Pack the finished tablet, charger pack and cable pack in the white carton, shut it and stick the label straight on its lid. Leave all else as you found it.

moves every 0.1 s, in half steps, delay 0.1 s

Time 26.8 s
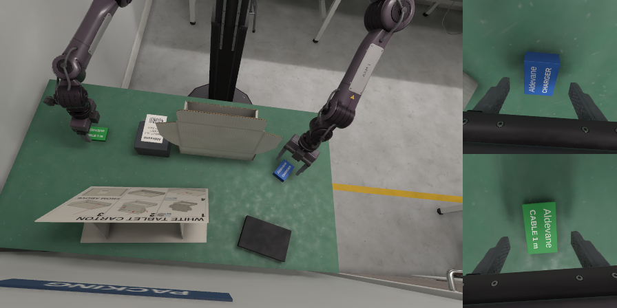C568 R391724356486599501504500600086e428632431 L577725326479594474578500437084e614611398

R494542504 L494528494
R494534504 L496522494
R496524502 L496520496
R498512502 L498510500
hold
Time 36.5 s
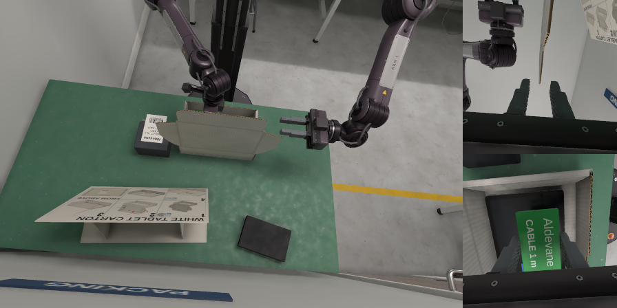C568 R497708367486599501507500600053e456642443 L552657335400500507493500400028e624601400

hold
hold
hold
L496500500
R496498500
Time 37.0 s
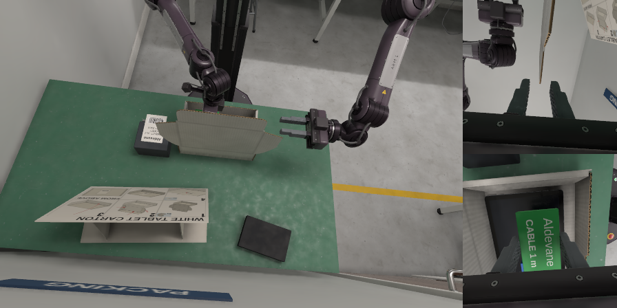C568 R497708367486599501507500600053e456642443 L552657335400500507493500400028e623601399

L496498504
hold
hold
L498498502
R498512500500502500500
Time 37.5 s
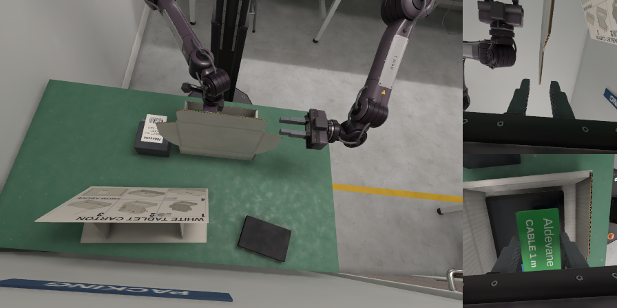C568 R496708367486599501507500600053e456642442 L552657335400500507493500400028e623601400

R496534496500504500500
R496554496500504500500
R496570496
R498566498498502498500
R498548500
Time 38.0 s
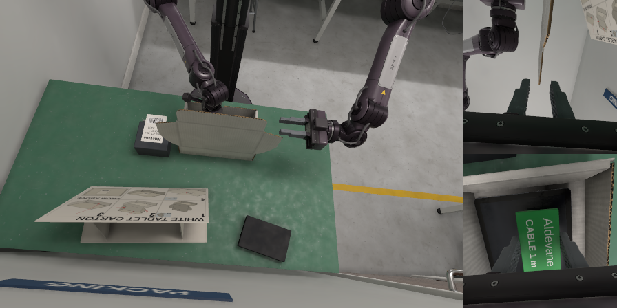C568 R496724365486599502510500600053e458642438 L551657335400500507493500400028e623601399

R498534502
R498526504500500500500
R498518502500500500518
hold
hold
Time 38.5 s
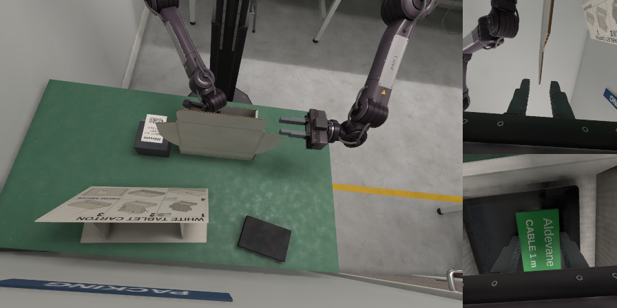C568 R496730365486599502510500599053e459641436 L551657335400500507493500400028e623601399

hold
hold
hold
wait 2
R498476502 L482498503
R498450502500500500460 L466498505
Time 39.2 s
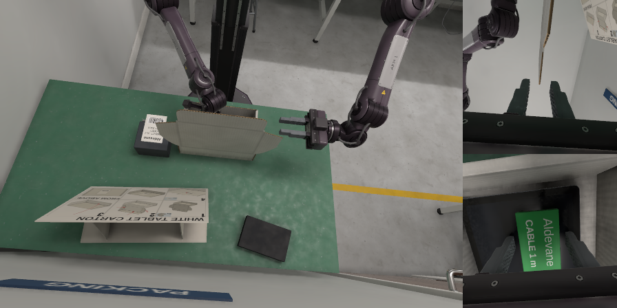C568 R496730365486599502510500599071e458642437 L551657335400500507493500400028e623602399

R498434502498500500460 L454498508
R498430502496500500460 L450496506
R494442500488496502500 L456496506
R490456498478492505466 L466498505500500500472
R486462501470490505500 L482500505
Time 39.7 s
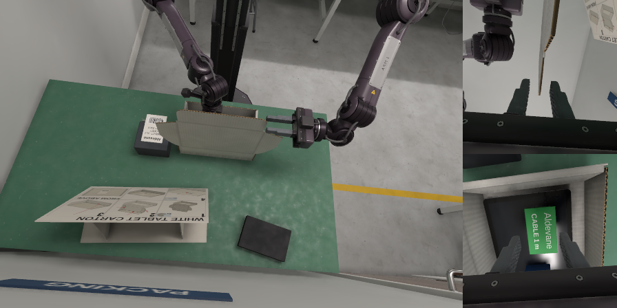C568 R495713365485599494508507599040e450642442 L540657336400500507493500400028e621604399

R480462503464490505500 L492498502
R474466505464490503500
R470472507466490501500 L498498504496500500500
R470478509470490499500 L498498508486500501500
R468480509474490497500e429454481 L500500512474500503500
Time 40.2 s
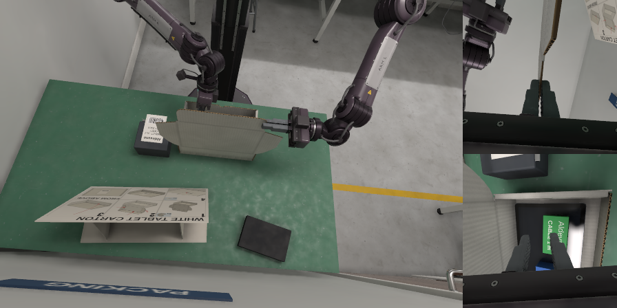C568 R489704365484591461498539592028e423631436 L538657336400500507493498400002e621605400

R466484509476490493500e439454488 L501502518454500504500
R460488510478490491500e440450490 L501504526436500505500
R452490508477490487500e440450504 L501510528426500505500
R446492508479490483500e443450524 L501514526420500505500
R444496504483490479500e445448534 L501518524418500505500
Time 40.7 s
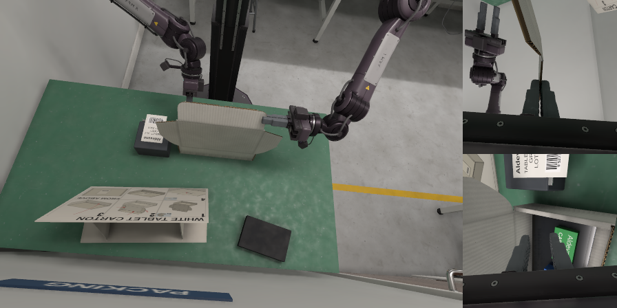C568 R478700367496580440494560580028e405617437 L539658342400500507494448415002e625603402

R446502500489490474500e451446532 L501522520418500505500
R450504498497490472500 L501526516418500505500
R452504492501490472500 L498528512420500505500
R457504488507490470500 L498528508420500505500
R461502484513490469500 L498530506420500505500
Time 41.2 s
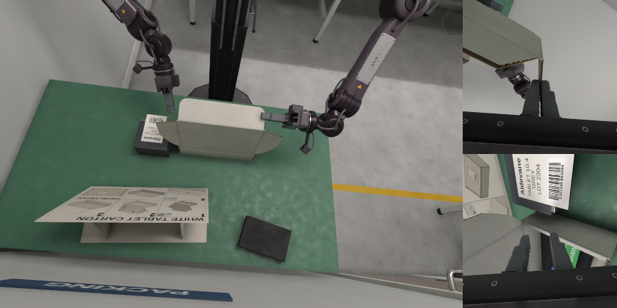C568 R463701366521575437503564577028e394603443 L539665346400499507499403475002e623604402

R465498479517490467500 L498530500420500503500
R471494477521490467500 L498530496420498503500
R477488471525490469500 L498526494424498505500
R481480467529488471500 L498522492432500505500
R486474463531488471500 L498516492448500502500
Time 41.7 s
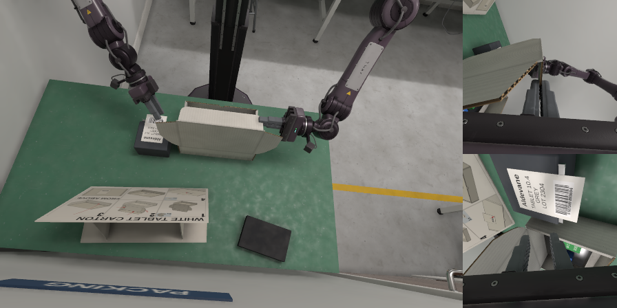C568 R455700359549574454513546588028e392597439 L539672345400500507504411545002e617609399

R490468460531488471500 L498510494466500501532
R496462458531488473500 L498502500492500500500
R498458458531488475500 L500494506518500497500
R502458462529490479500 L500486510540500496500
R503462466525490481500 L500480512556500496500
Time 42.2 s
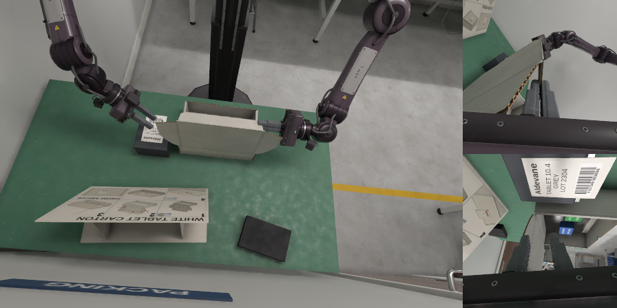C568 R453690347571568482511514598028e399599422 L539673345400500507504415553009e617609399

R503470474519492485500 L500478510562500496500
R503476482512494492500 L500478508560500496500
R502486494506496496500 L500478508550500496500
L504482506540500496500
L524486501528500497500
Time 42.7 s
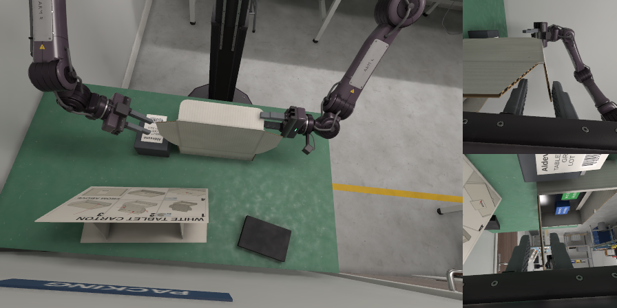C568 R453684341579561495507500600028e405598410 L539668346400500507500400502034e623604402

L546490498522500499494
L562494496526498495500
L564498493532496491500
L558502488539490484500
L547510484547486478500
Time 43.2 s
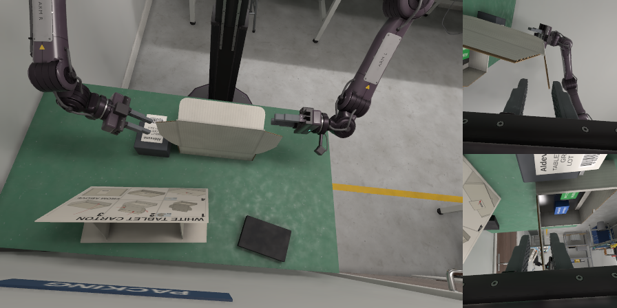C568 R453684341579562495507500600028e405598410 L553666345400504504495404473034e628600405

L541516482553484474500
L541520480557482470500
L535522479559480470500
L527526479559478470500
L515530483557478470500
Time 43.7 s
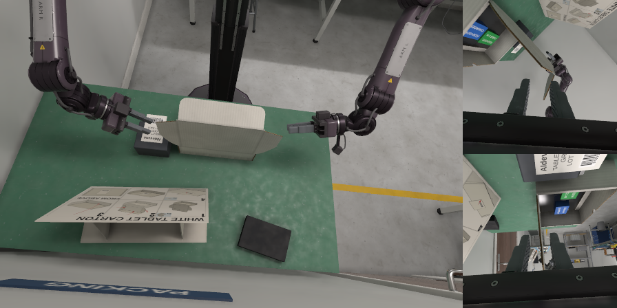C568 R453684341579562495507500600028e405598410 L564672338405530496482435426028e632593404

L507530486555480470500
L500530490553482472500e477490465
L496528492547482474500e477490463
L494524494537486479500
L494518496529488483500
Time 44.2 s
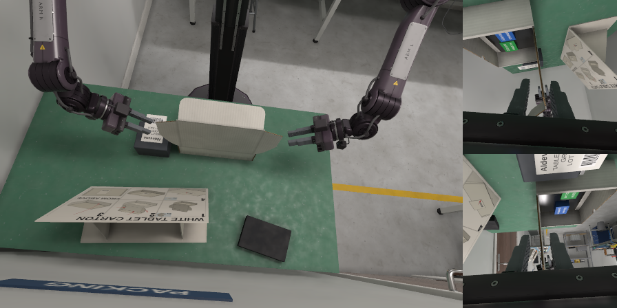C568 R453684341579562495507500600028e405599411 L565681335417555501488484402028e627590397

L496514500522492487500
L498508500516496491500
hold
hold
L500500504
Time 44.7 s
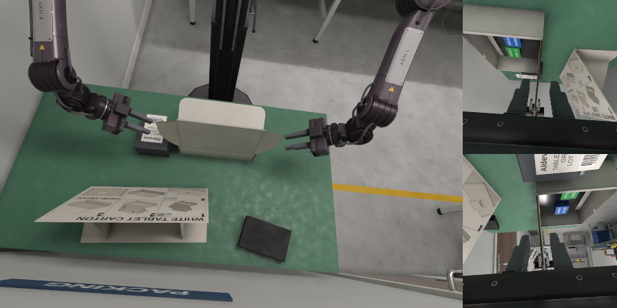C568 R453684341579562495507500600028e405598411 L564683334421562506493500400028e624590394

hold
hold
L500498502500498500500
R502498504
L500498504500500500500
hold
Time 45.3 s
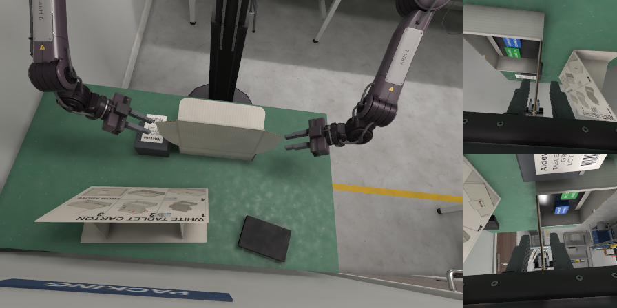C568 R453684341579562495507500600028e405599411 L564684334421562506493500400028e624590394

R502498504
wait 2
R512506504 L488508502
R524516503 L476518503
R532524501 L468524505
R536526501 L464526503
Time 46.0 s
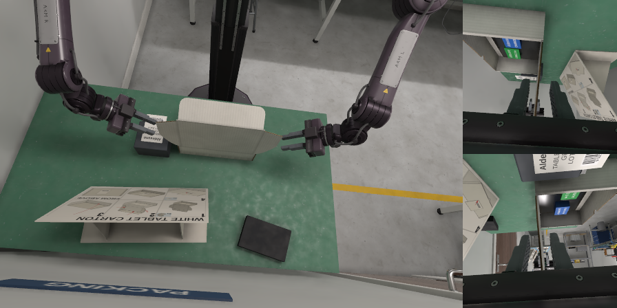C568 R458687341579561495507500600028e407601410 L560687334421562506493500400028e622593393

R538528500 L462528506
R538528500 L462526506
R530522501 L468522505
R522514503500502500472 L476514505500500500472
R512508504 L488508504
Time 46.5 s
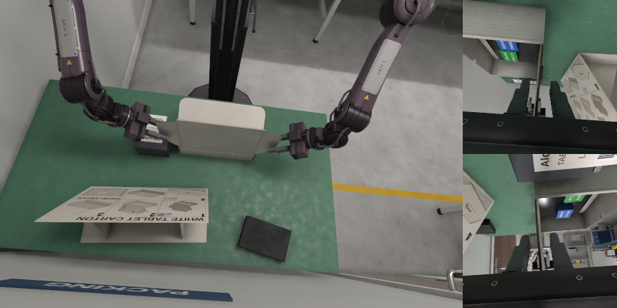C568 R467694341579561495507500600028e412606408 L551694335421562506493500400028e617598391

hold
hold
hold
hold
hold
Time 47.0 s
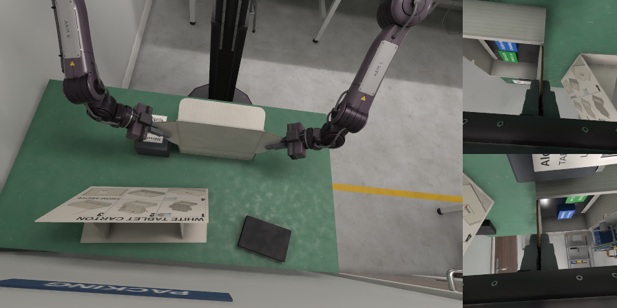C568 R467695341579561494508500600002e412606408 L550695335421562506493500400003e617598391

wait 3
L500498504500498500500
R502498506500508500500 L500498506500492500500
R504498510498518500500 L500498508498482500500
R505498516498530500500 L501498514498470500500
R507498518498540500500e463512578 L499498518498460500500
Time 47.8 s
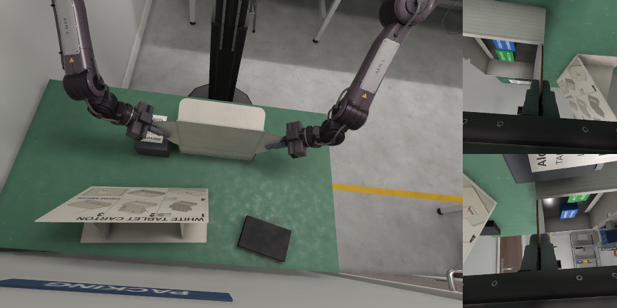C568 R467695341577562486517501598002e406608418 L550695335421562497503499400003e623600398

R509498518498546498500 L497500518498452502500
R509498518498550498500 L495500518498450502500
R511496516500552498500 L493498516500450502500
R513496514500552498500 L493500516500448502500
R514498511498550498500 L491500514498448502500
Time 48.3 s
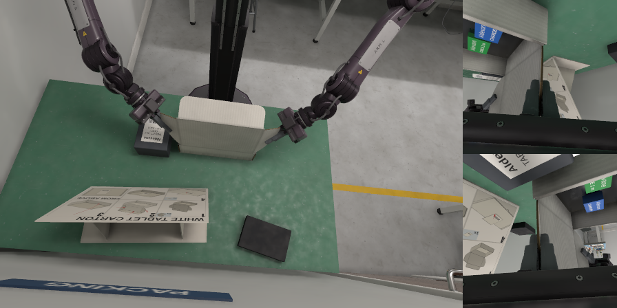C568 R468695346563561452560502580002e399610440 L550694340431561461548498412003e633602415

R514498511498550498500 L489500514498450502500e501518524
R516496509498550498500 L487500515498452502500
R516498509498550496500 L486500513498452502500
R516498507498550496500 L484500511498452504500
R518496505498550496500e545548518 L484500511498452504500
